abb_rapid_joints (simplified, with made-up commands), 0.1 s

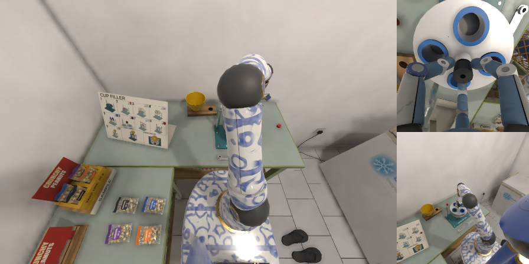R joints -28 32 -54 100 29 63 162, 503 -95 207, 0 1 -100, -95 32 0, 32, tips 0 -23 146, 18 13 146, -23 12 147. Torso joints 589. Base. Camera 12 152 757, 57 0 -82, 1 -100 0
MoveAbsJ [-27.6,31.9,-53.9,100.4,29.4,62.8,162.3], v10, fine, tool0;
g_MoveTo 31.5;
Set_thumb [0.0,-23.0,146.3];
Set_index [18.0,13.0,146.0];
Set_middle [-23.2,12.0,146.7];
Set_torso [588.9];
Set_base [0.0,0.0,0.0];

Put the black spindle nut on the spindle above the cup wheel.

g_MoveTo 42.0;
Set_thumb [0.0,-28.8,146.3];
Set_index [24.0,15.0,146.0];
Set_middle [-27.2,15.0,145.7];
Set_base [0.1,0.1,0.0];
